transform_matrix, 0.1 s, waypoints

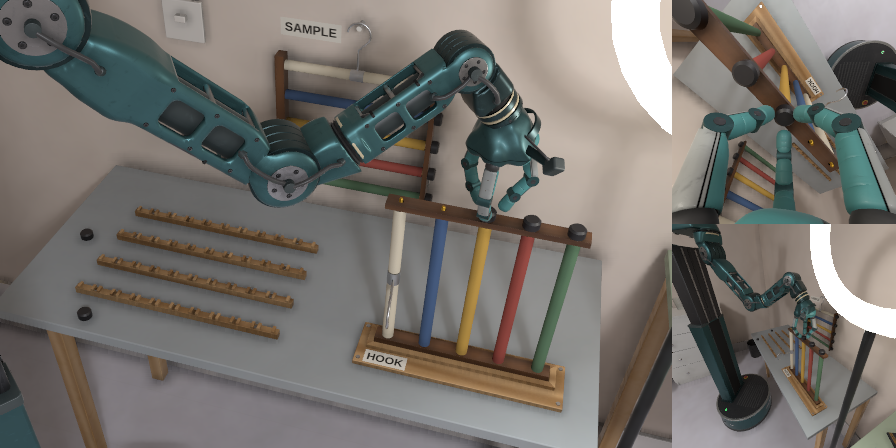R 600 -191 1077, 0 0 -100, -86 51 0, 25, tips 0 -21 153, 18 11 153, -18 10 152. Base. Camera -105 -744 1759, 46 61 -64, 80 -59 2
matrix: -0.515 -0.857 0.004 0.600 -0.857 0.515 0.003 -0.191 -0.004 -0.002 -1.000 1.077; gripper: 0.025; thumb: 0.000 -0.021 0.153; index: 0.018 0.011 0.153; middle: -0.018 0.010 0.152
base: 0.000 0.000 0.000

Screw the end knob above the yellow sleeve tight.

matrix: -0.523 -0.853 0.001 0.600 -0.853 0.523 0.009 -0.190 -0.008 0.004 -1.000 1.073; gripper: 0.019; thumb: 0.000 -0.016 0.153; index: 0.014 0.008 0.153; middle: -0.014 0.008 0.152
